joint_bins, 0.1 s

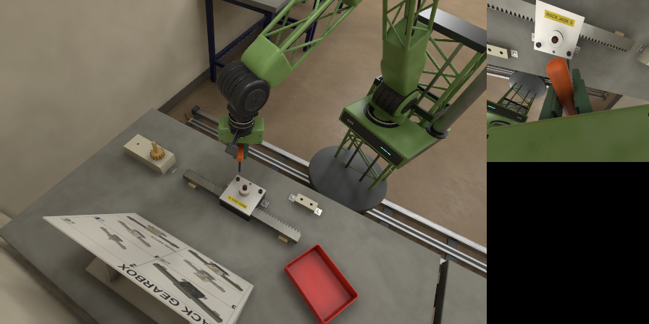R joints 0 30 96 0 54 124, 843 -5 167, 0 1 -100, 83 -56 -1, 17. Torso joints 537. Base. Camera 1103 368 763, -35 -48 -81, -84 55 4

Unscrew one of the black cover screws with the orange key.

128 129 130 126 124 131 0 128 128 128 128
